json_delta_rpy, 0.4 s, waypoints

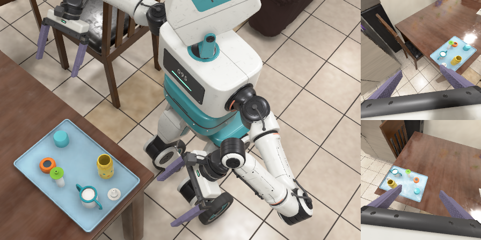R 435 -293 377, 54 22 -81, 38 -93 0, 128. L 434 298 377, 55 -22 -81, -37 -93 0, 128. Base. Camera 772 626 1571, -38 -37 -85, -78 63 7

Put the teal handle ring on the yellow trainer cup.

{"right": {"position": {"x": 0.2, "y": 0.0, "z": 0.0}}, "left": {"position": {"x": 32.5, "y": -68.6, "z": -68.6}, "rotation": {"roll": 0.8, "pitch": 1.7, "yaw": -7.1}, "grip": 0.91}, "base": {"forward": 0.1, "left": 0.0, "turn_left": 0.0}}
